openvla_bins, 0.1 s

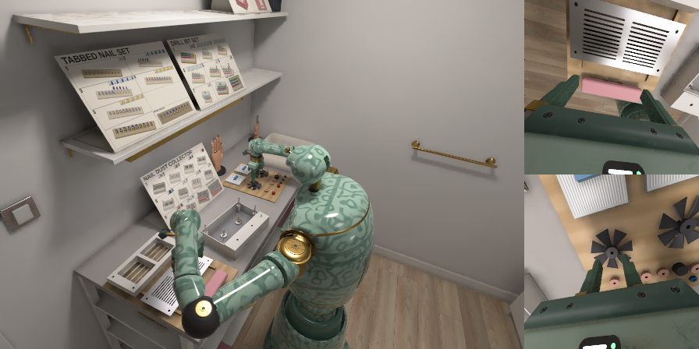R -41 20 1612, -7 84 54, 43 -47 77, 35. L -253 321 971, -8 84 54, 43 -47 78, 110. Base. Camera 971, 7 -83 -55

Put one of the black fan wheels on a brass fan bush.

128 129 129 128 128 128 80 128 128 128 128 128 128 255 128 128 128
